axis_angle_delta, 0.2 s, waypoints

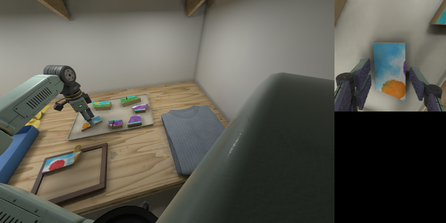R 786 -98 37, 0 0 -100, -99 16 0, 57. Base. Camera 212 -61 490, 49 -53 -69, -73 -68 0

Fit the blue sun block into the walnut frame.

position: 0.0 0.0 -0.7; rotation: 0.17 -0.95 0.26 0.2
base: 0.0 0.0 0.0
